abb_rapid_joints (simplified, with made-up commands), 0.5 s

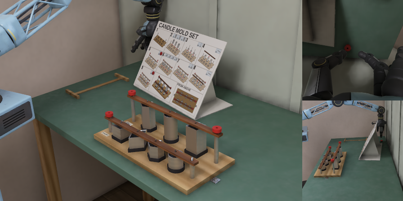R joints 3 66 -8 46 7 68 -80, 972 -96 76, 0 -1 -100, 32 95 -1, 33, tips 0 -30 176, 30 125 157, 0 27 178, -30 125 157. Torso joints 519. Base. Camera -624 -1020 719, 77 47 -43, 50 -87 -5
MoveAbsJ [2.9,65.9,-7.7,46.2,6.8,68.3,-80.1], v10, fine, tool0;
g_MoveTo 33.4;
Set_thumb [0.0,-29.6,175.5];
Set_index [30.3,124.9,156.7];
Set_middle [0.0,27.1,177.9];
Set_ring [-30.3,124.8,156.9];
Set_torso [518.6];
Set_base [0.0,0.0,0.0];

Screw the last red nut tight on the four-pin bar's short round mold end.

MoveAbsJ [4.4,66.4,-7.6,46.8,6.6,66.9,-81.5], v60, fine, tool0;
g_MoveTo 33.6;
Set_thumb [0.0,-29.9,175.9];
Set_index [30.3,124.3,156.4];
Set_middle [0.0,27.0,177.7];
Set_ring [-30.3,124.9,157.2];
Set_base [0.1,0.0,0.0];
